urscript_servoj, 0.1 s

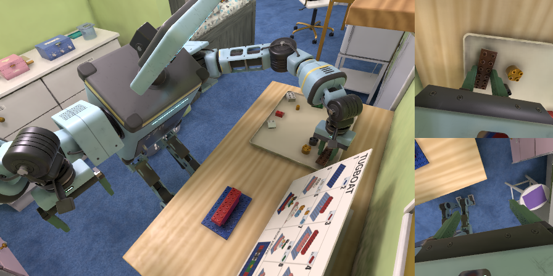R joints 48 102 25 131 125 -109 48, 301 -378 224, 0 0 -100, 0 -100 0, 110. L joints 136 35 -109 68 -76 81 -60, 648 287 31, 0 -1 -100, -100 1 0, 31. Torso joints 282. Base. Camera 743 -357 718, -52 47 -71, 75 66 -11
servoj([0.8324, 1.7754, 0.4326, 2.2878, 2.1846, -1.9002, 0.8446]) # right
rq_move(0) # right
servoj([2.3698, 0.6135, -1.9037, 1.1942, -1.3338, 1.4149, -1.0471]) # left
rq_move(184) # left
set_torso([0.282])
set_base([0.000, 0.000, 0.0000])

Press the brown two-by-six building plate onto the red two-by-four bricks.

servoj([0.8335, 1.7734, 0.4320, 2.2879, 2.1837, -1.9018, 0.8448]) # right
servoj([2.4149, 0.6149, -1.8882, 1.2605, -1.3238, 1.4531, -0.9829]) # left
rq_move(255) # left
